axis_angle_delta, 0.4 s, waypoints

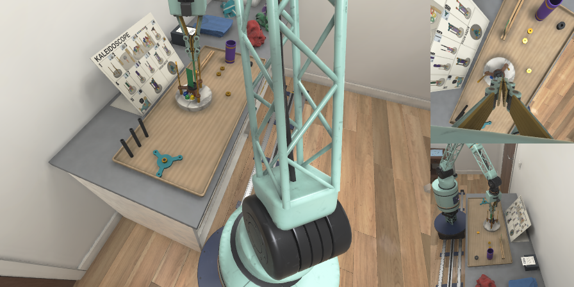R 714 -238 237, -1 0 -100, -65 -76 1, 2. Base. Camera 37 166 718, 46 -35 -82, -61 -79 0

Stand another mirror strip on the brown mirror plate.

position: 0.0 0.0 -2.4; rotation: -0.37 -0.93 -0.05 0.7; gripper: 0.0
base: 0.0 0.0 0.0
